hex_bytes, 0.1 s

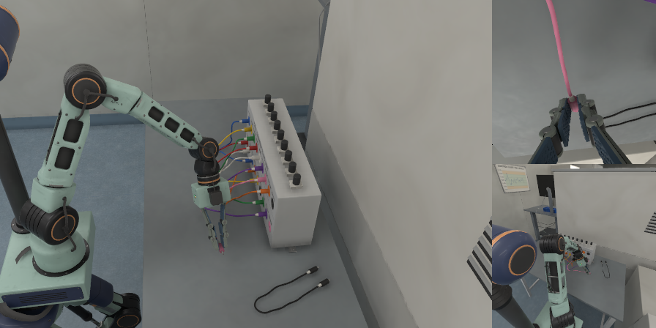R -25 1032 881, 19 89 -42, 91 0 41, 13. Base. Camera 1972, 3 64 77, 100 -5 0

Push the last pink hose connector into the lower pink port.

8148687C97678976A3F22800800800
